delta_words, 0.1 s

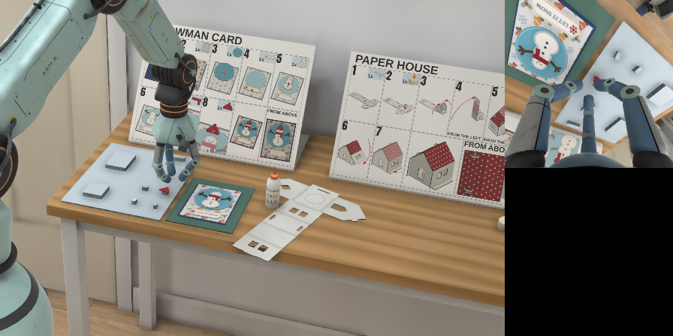R -123 958 1596, 0 100 -3, -98 1 21, 21, tips 0 -19 146, 15 9 146, -16 9 146. Base. Camera 1014, 3 50 86, 100 -5 0

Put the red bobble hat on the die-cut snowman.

R left 5 away 3 ccw 2 open 2t500500500i501501500m499501501 B500500500
